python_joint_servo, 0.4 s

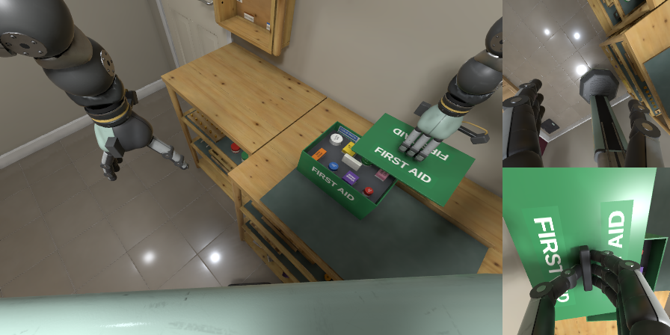R joints 117 66 -124 94 -81 9 -16, 493 -481 1050, -2 -2 -100, -65 76 0, 8, tips 0 -13 144, 23 12 147, 0 12 146, -23 12 147. L joints 133 45 -120 131 -72 23 -98, 409 208 1142, 0 0 -100, 0 -100 0, 126, tips 0 76 145, 23 -74 147, 0 -74 147, -23 -74 147. Torso joints 833. Base. Camera 126 -6 1547, 55 -2 -83, -5 -100 0
right.servo_j([2.036, 1.160, -2.165, 1.638, -1.419, 0.155, -0.277])
right.gripper.move(0.008)
right.move_thumb(0.000, -0.013, 0.144)
right.move_index(0.023, 0.012, 0.147)
right.move_middle(0.000, 0.012, 0.146)
right.move_ring(-0.023, 0.012, 0.147)
left.servo_j([2.313, 0.784, -2.098, 2.291, -1.257, 0.397, -1.708])
left.gripper.move(0.126)
left.move_thumb(0.000, 0.076, 0.145)
left.move_index(0.023, -0.074, 0.147)
left.move_middle(0.000, -0.074, 0.147)
left.move_ring(-0.023, -0.074, 0.147)
torso.move(0.833)
base.move(0.000, 0.000, 0.000)

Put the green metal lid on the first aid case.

right.servo_j([1.964, 0.957, -2.128, 1.742, -1.346, 0.165, 0.029])
right.gripper.move(0.000)
right.move_thumb(0.000, 0.017, 0.125)
right.move_index(0.023, -0.006, 0.139)
right.move_middle(0.000, -0.006, 0.138)
right.move_ring(-0.023, -0.006, 0.138)
left.servo_j([2.314, 0.784, -2.097, 2.292, -1.257, 0.398, -1.706])
